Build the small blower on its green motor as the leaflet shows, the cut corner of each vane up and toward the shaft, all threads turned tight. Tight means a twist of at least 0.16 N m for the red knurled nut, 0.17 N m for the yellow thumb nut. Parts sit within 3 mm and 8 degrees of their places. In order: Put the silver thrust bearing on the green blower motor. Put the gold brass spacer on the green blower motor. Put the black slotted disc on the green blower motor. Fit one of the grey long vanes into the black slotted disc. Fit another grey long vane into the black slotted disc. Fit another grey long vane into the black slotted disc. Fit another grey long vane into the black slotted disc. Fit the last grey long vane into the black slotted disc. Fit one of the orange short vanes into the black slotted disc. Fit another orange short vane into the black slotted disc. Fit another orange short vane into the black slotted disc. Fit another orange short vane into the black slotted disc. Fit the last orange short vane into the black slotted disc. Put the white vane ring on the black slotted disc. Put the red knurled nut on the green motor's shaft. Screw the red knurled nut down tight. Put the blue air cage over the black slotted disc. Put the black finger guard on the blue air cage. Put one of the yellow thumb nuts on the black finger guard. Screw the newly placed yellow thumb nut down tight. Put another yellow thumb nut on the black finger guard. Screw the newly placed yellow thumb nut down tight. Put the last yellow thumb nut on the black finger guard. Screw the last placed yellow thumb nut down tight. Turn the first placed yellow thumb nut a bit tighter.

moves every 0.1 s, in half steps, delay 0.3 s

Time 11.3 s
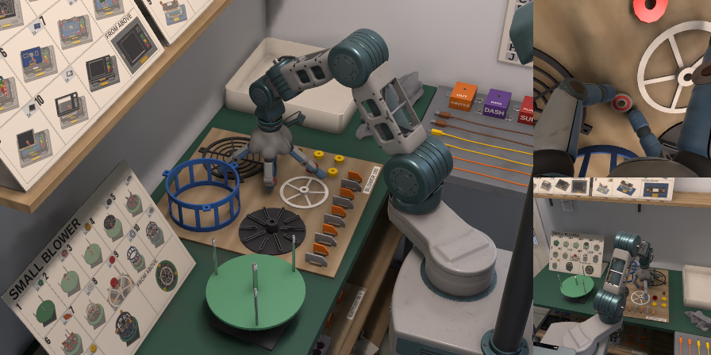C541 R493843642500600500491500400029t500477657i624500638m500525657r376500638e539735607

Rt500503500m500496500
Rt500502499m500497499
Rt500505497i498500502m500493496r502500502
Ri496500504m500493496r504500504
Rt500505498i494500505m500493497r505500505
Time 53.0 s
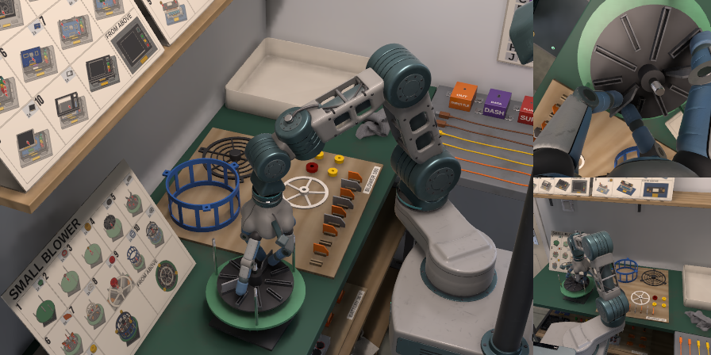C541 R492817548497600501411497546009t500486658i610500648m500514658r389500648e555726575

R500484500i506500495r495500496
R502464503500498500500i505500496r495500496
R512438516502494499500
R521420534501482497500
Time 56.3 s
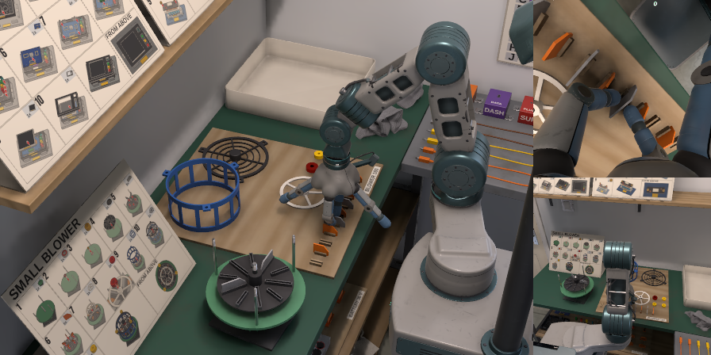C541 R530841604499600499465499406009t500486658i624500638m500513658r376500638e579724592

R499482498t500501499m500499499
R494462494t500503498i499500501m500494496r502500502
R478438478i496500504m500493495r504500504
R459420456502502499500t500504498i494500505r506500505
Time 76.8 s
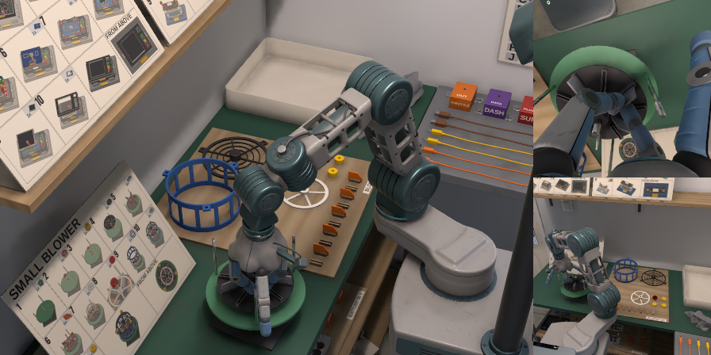C541 R489815525496600505401497485000t500491657i609500649m500509658r391500649e546726562

R500502500493500499500
R500504504490500499500
R500502504493500499500
R501500502
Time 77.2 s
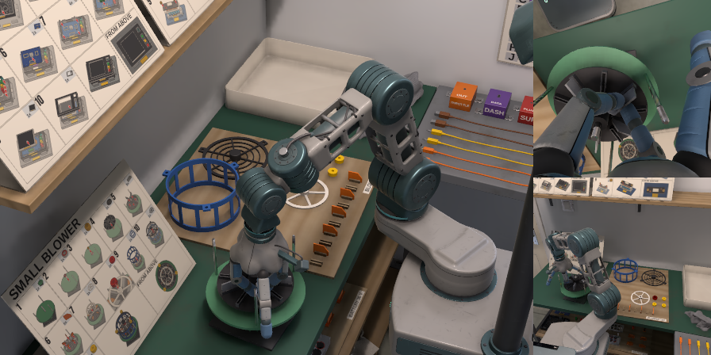C541 R489816524495600504401496484000t500491657i609500649m500509658r391500649e546726562

hold
hold
R498504501
R498508501t500503499m500495498
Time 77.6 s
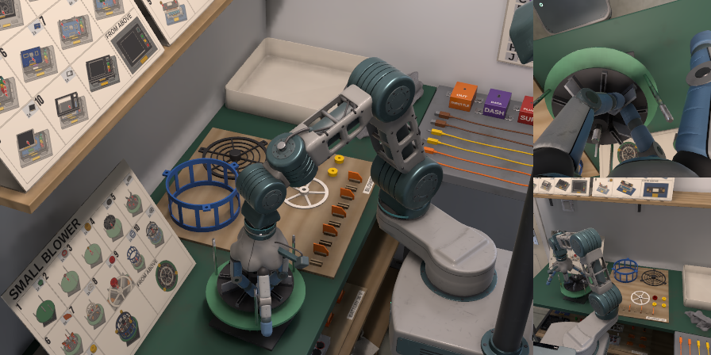C541 R489816524496600500401496485000t500491657i609500649m500509658r391500649e546726564

Rt500501499m500498499
Rt500499500m500501500
Rt500497500m500503500
Rt500495500m500505500
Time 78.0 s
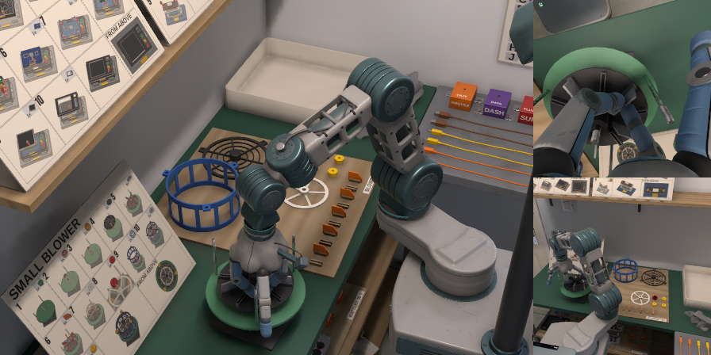C541 R488817525496600500401496485000t500491658i609500649m500510658r391500649e546726564

Rt500494500i507500495m500506500r493500495
Rt500496500i511500492m500504500r490500493
Ri511500491m500502499
R500498500i508500493r493500495
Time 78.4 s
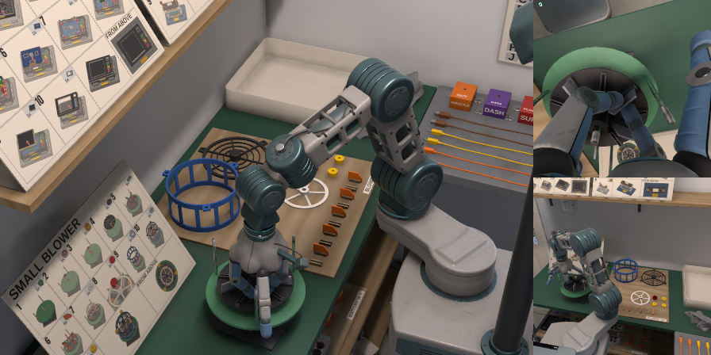C541 R488817525496600500401496485007t500487658i610500649m500513658r391500649e546726564

R500486500i505500496r494500495
R503468505
R515450523499500498500r497500497
R527436544500496496500i501500499
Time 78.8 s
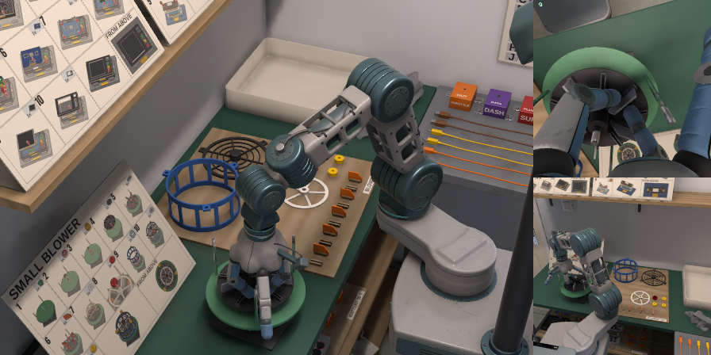C541 R488816525496600500401496485013t500484658i622500639m500516657r379500641e546726564

R538430568502480495500
R547436584502462495500
R556454595502440495500
R559476602503424496500
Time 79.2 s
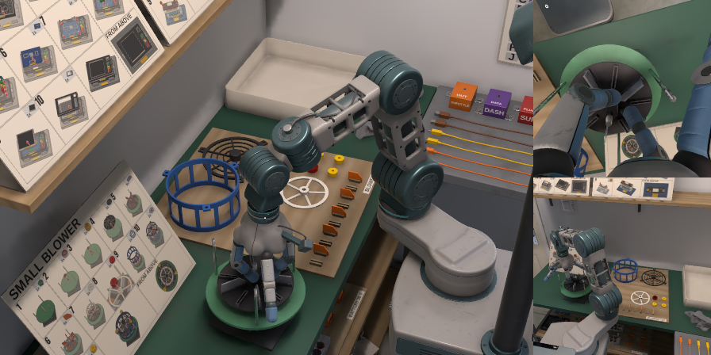C541 R492805531497600499402497482013t500484658i624500638m500516657r376500638e555723571

R559508602502418499500
R558534600502416499500
R555556593501422497500
R550570584500432496500
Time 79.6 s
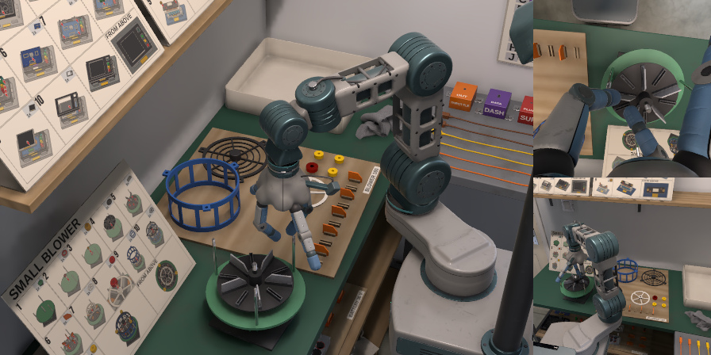C541 R506798554499600499426499433013t500484658i624500638m500516657r376500638e572722582

R543582577499458494500
R537590566499484494500
R527596549499498494500
R520594532499502494500
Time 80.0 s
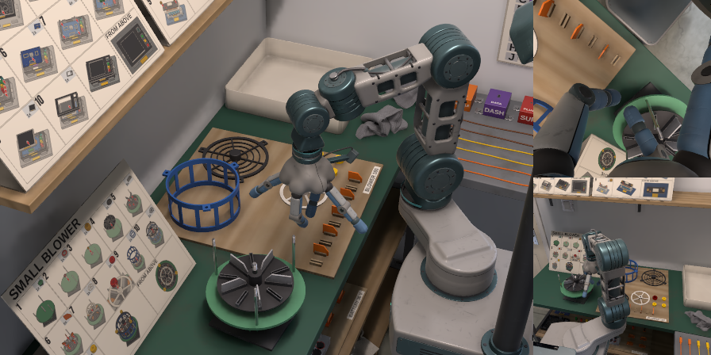C541 R517813573502600498465499406013t500484658i624500638m500516657r376500638e581722586

R509574516
R503548505502500499500
R500522500
hold
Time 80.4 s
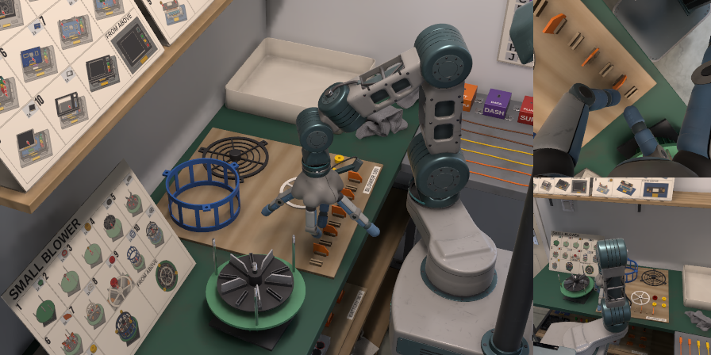C541 R521831580507600497466499406013t500484658i624500638m500516657r376500638e573722586

hold
hold
R500512500
R500522500502502499500
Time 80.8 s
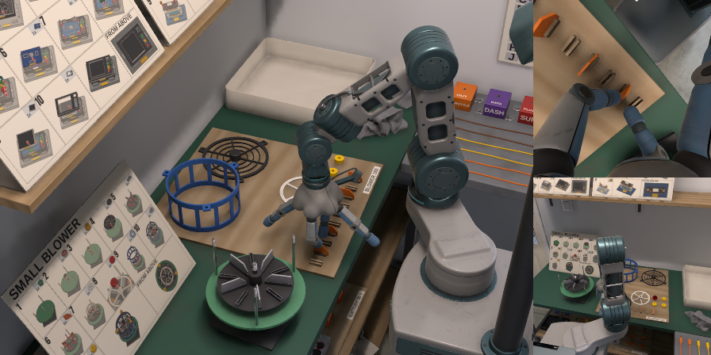C541 R521835580507600498466500406013t500484658i624500638m500516657r376500638e571723586

R499528498503502498500
R499526498504500500500
R500516500
Rt500505500m500496500
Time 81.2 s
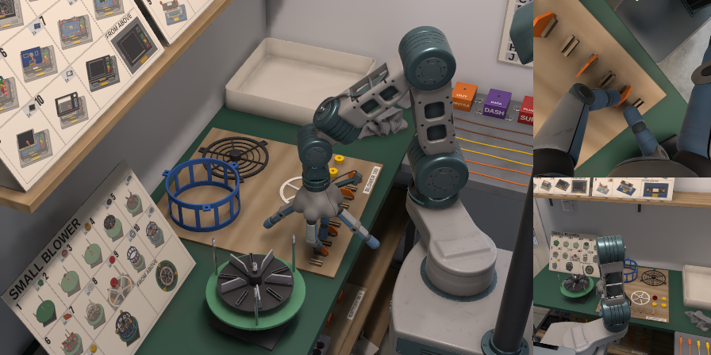C541 R521838580507600498465501406013t500484658i624500638m500516657r376500638e567723585

hold
Rt500506500m500496500
Rt500506500m500495500
Rt500505500
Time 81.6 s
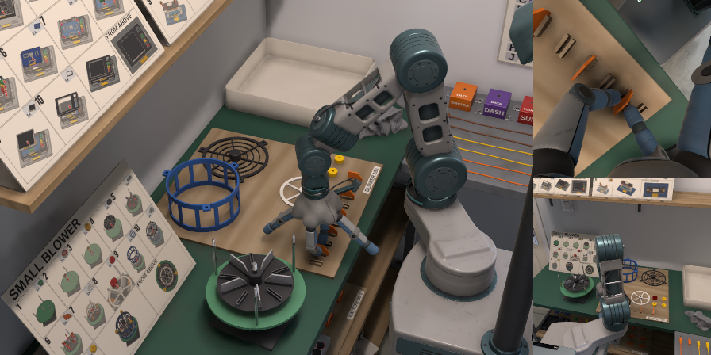C541 R521841580507600500465502406007t500488658i624500638m500514657r376500638e566723585

Rt500502499m500498500
Rt500503498i499500501m500496498r502500502
Ri497500503m500496497r503500503
R500498500t500504498i496500504m500495497r504500504
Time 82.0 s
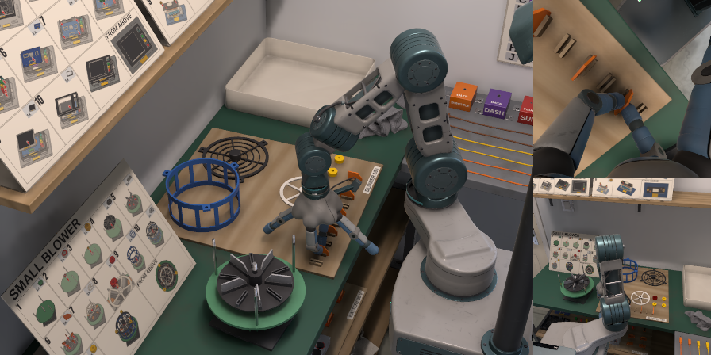C541 R521841580507600500465502406000t500492658i624500638m500511658r376500638e566723585

R499482498i496500504r506500505
R495460496
R482432485500500504500
R465412469499500507500i499500501m500495498r504500503
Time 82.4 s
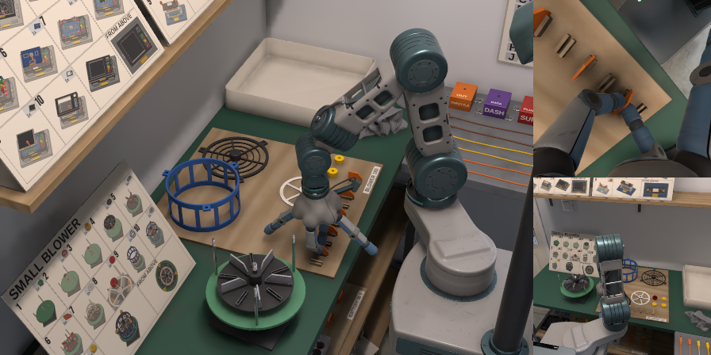C541 R521840580507600500465502406000t500492658i621500641m500511657r380500642e567723585

R443410452500496509500
R426420438499490507500
R417430430500486504500
R413436427500486500500
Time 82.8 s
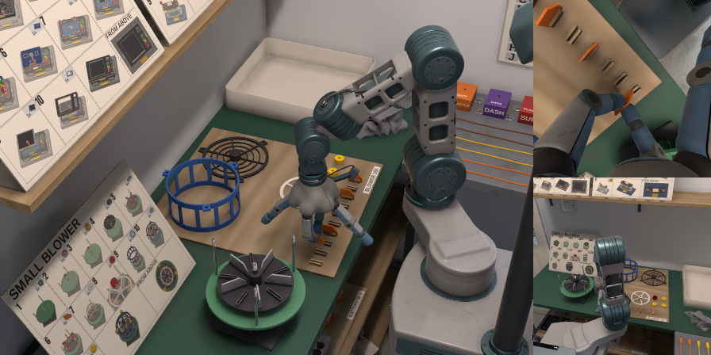C541 R516825576503600500465501406000t500492658i619500643m500511657r385500645e574722585

R410442425499486498500
R406454422498486497500e408516462
R402474420497486490500
R402496420496488484500
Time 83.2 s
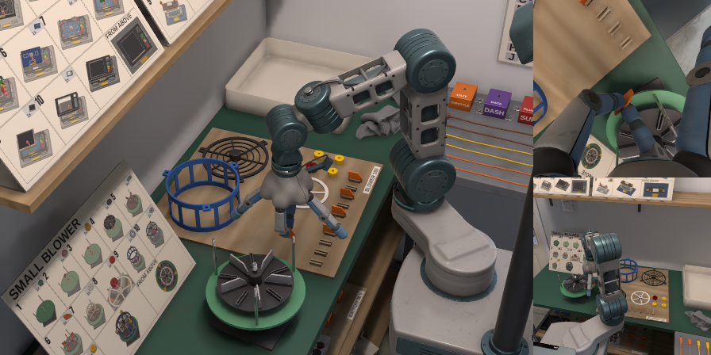C541 R498810561501600500475500403000t500492658i619500643m500511658r386500646e561722579

R412522430496492481500
R433540446497496486500
R464544472496500493500
R487540489
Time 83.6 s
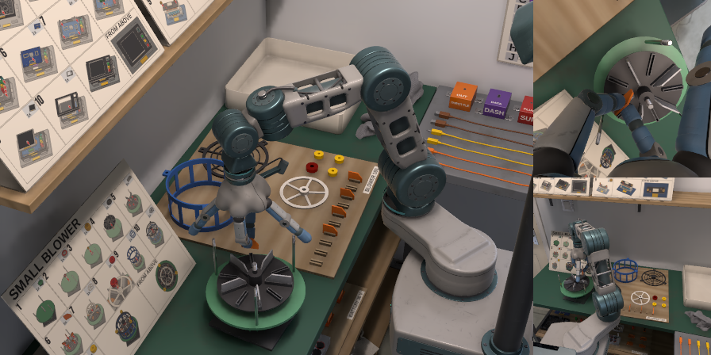C541 R476806543512599498484500401000t500492658i619500643m500511658r386500646e535729568

R499526498
hold
R500500500500500500500
hold
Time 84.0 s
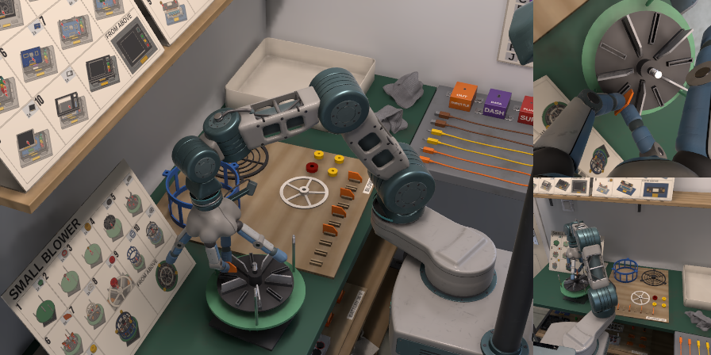C541 R471814539515599497484499401000t500492658i619500643m500511658r386500646e527733565

hold
R501504502500502500500
R500506504
R500506504499502498500
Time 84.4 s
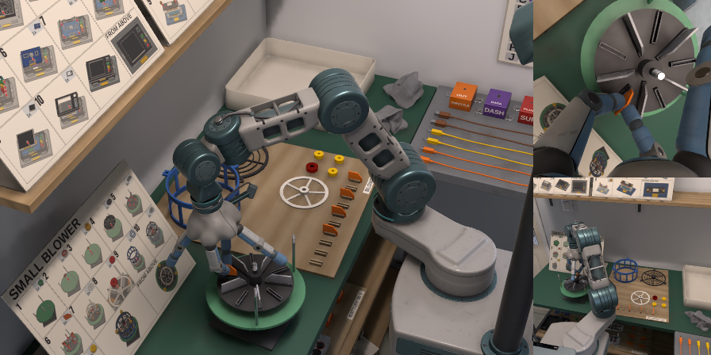C541 R471814539515599497484499401000t500492658i619500643m500511658r386500646e527733565

R499508503
R498506501501500502500
R497504499502500503500
R502502499501500511500
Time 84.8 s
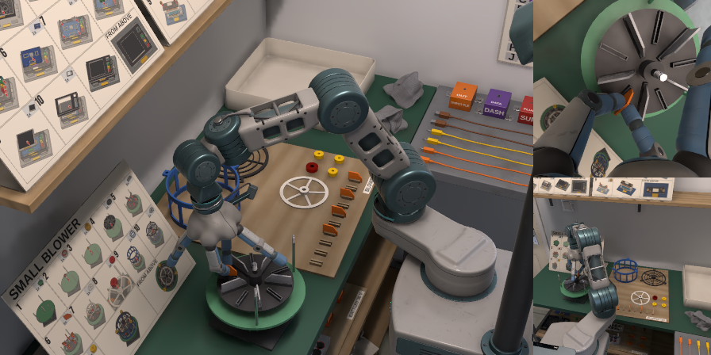C541 R471815540516599496483499402000t500492658i619500643m500511658r386500646e526733565

R506504499502500515500
hold
R503498501502500503500
R497500499
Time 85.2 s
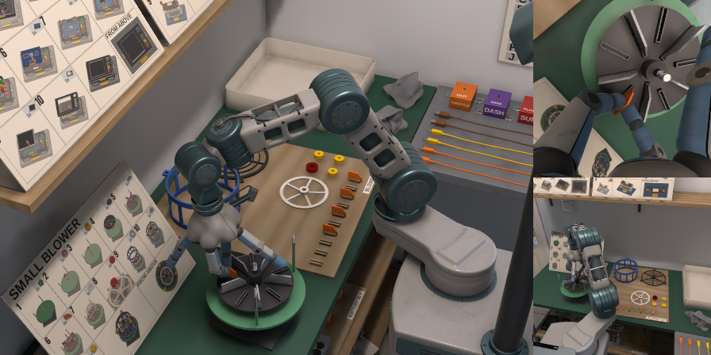C541 R471817540509600497483499401000t500492658i619500643m500511658r386500646e530732566

R500500500
hold
R499504498
R501508497t500502499m500496498
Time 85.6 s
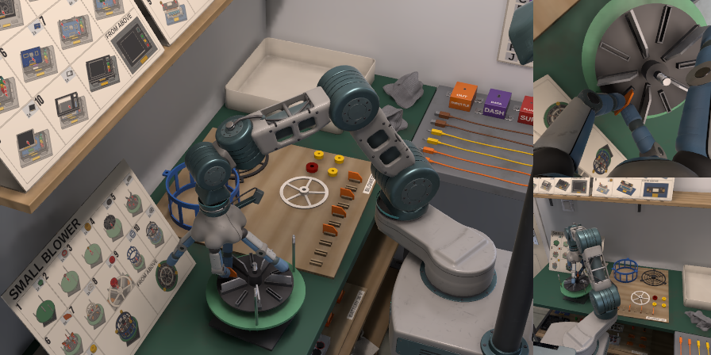C541 R472816540508600498483500401000t500492658i619500643m500511658r386500646e531732566

R501506497t500501500m500499500
Rt500499500m500501500
Rt500497500m500503500
Rt500495500m500505500
